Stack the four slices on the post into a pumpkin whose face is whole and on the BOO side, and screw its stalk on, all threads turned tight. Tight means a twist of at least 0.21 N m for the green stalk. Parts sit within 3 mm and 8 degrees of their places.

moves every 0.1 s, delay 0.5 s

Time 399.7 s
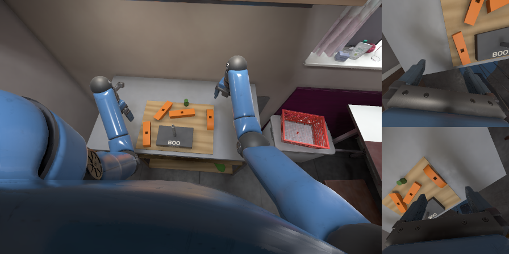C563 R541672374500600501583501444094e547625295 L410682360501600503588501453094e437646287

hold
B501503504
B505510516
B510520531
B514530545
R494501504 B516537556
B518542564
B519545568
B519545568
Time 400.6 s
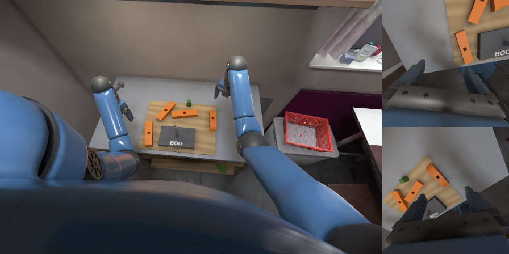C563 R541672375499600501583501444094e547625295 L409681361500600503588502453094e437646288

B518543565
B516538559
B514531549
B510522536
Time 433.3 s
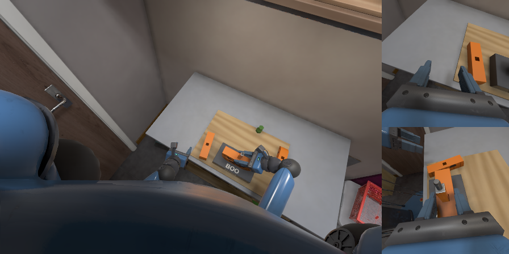C563 R555698308436565540552500585042e545650222 L487704325527561574594500465067e416640231

R501498499
R509492494
R517486489
R519485489
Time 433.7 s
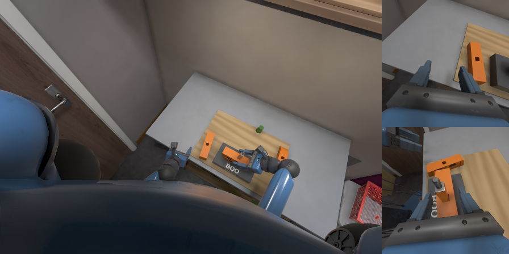C563 R555699308436566540552500585064e545650222 L487704325527561574594500465067e416640231

R517487490
R510492494
hold
hold
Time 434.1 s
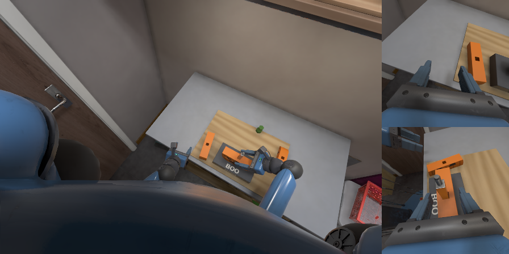C563 R558697306436566540553500585064e544650222 L487704325527561574594500465067e416640231

hold
R511496504500507500503 L512500503
R523493507500514501500 L525500506
R528493509499518501500 L538500509
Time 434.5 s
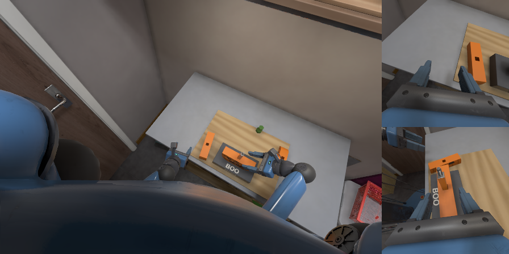C563 R563692303436566540553500585064e544651224 L487704325527561574594500465067e416640231

R529494510499519500500 L546500511
R530496510499519500500 L548500510
R530499509499519500500 L545499508
R528501507500517500500 L536499506
R524501505500515500500 L525499504
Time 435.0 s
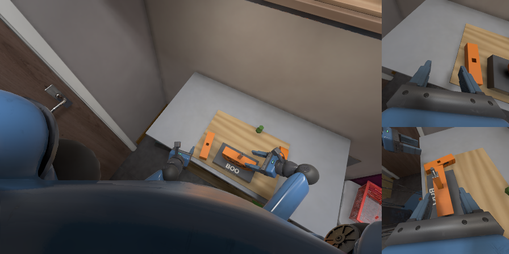C563 R569691305440565546561500579064e544651225 L493704326528561574594500465067e417642237

R514501503500509500500 L513500501
hold
hold
hold
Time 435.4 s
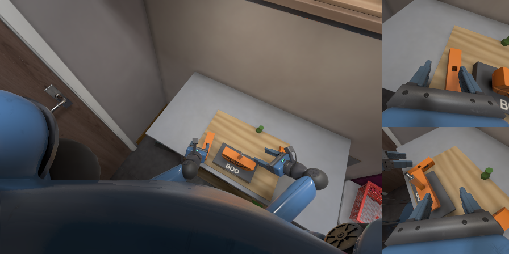C563 R582689309456566561582502558067e544651225 L513704330527561574594500465067e429649250

hold
R509502502499506499500 L501506503
R519504504499513499500 L502513506
R524505504500515500500 L502518506
